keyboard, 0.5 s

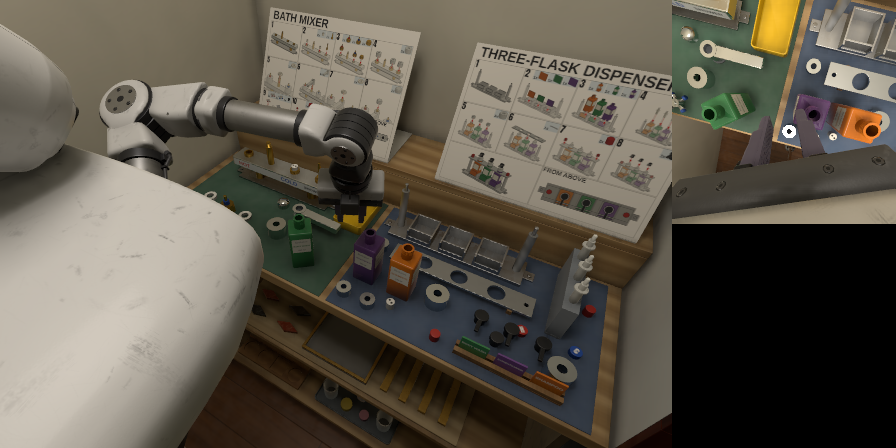R 24 502 544, 2 95 30, 100 0 -8, 29. Camera 676, -1 69 72, 100 1 0

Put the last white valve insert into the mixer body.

> d50 f72 s99 i5 e40 l3
